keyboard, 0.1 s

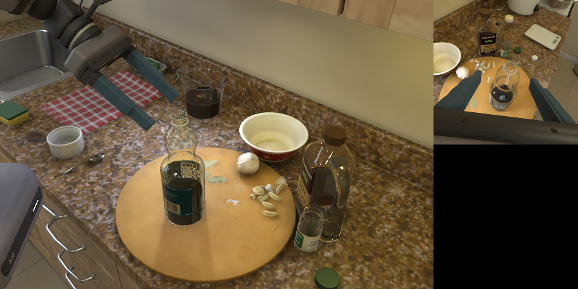R -103 382 608, 72 64 -26, -32 -2 -95, 96. Camera 655, 1 61 79, 100 -1 0

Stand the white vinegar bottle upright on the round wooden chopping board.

> a5 r7 w3 i1 q1 j2
